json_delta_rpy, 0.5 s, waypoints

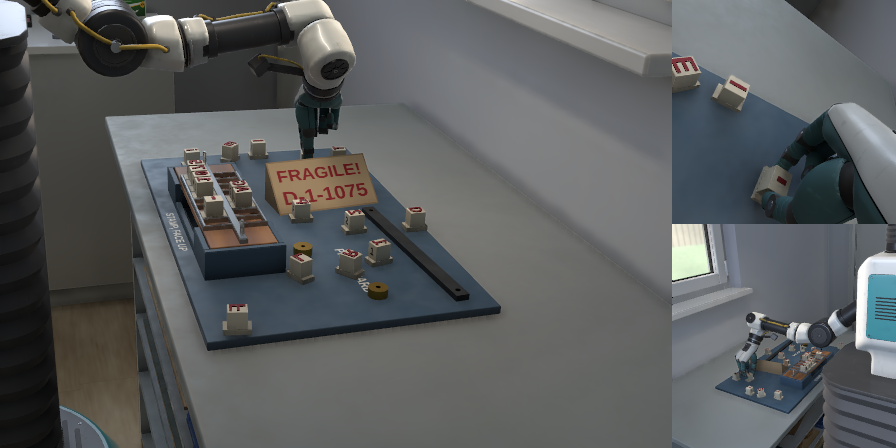R 581 -78 45, 0 0 -100, 21 98 0, 9, tips 15 28 124, 15 61 126, 7 44 67, -9 40 59, -21 40 54. Base. Camera 153 -1426 548, 31 86 -41, 95 -32 5

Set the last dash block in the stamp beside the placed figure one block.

{"arm": {"position": {"x": -17.0, "y": -18.4, "z": 78.6}, "rotation": {"roll": 0.4, "pitch": 0.3, "yaw": -7.0}, "grip": 0.00, "thumb": {"thumb_x": 1.7, "thumb_y": 15.2, "thumb_z": -4.1}, "index": {"index_x": 2.2, "index_y": -14.3, "index_z": -4.8}, "middle": {"middle_x": 0.0, "middle_y": 0.0, "middle_z": -3.4}, "ring": {"ring_x": -0.5, "ring_y": 1.3, "ring_z": -2.6}, "little": {"little_x": -0.1, "little_y": 1.2, "little_z": -2.3}}}
